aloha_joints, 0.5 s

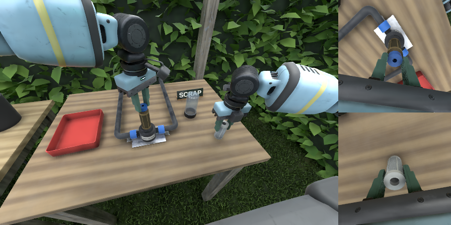R joints 118 60 -91 113 90 -89 -125, 468 -296 62, 0 0 -100, -3 -100 0, 36. L joints 147 6 -112 76 122 -81 103, 532 4 179, -1 1 -100, -66 75 1, 29. Torso joints 385. Base. Camera 202 -17 452, 70 -15 -69, -21 -98 0
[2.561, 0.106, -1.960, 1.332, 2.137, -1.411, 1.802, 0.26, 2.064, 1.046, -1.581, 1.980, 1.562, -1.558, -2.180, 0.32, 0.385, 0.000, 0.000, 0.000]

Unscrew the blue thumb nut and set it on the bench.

[2.662, 0.063, -2.092, 1.328, 2.283, -1.338, 2.666, 0.00, 2.066, 1.048, -1.580, 1.982, 1.562, -1.560, -2.180, 0.23, 0.384, 0.000, 0.000, 0.000]
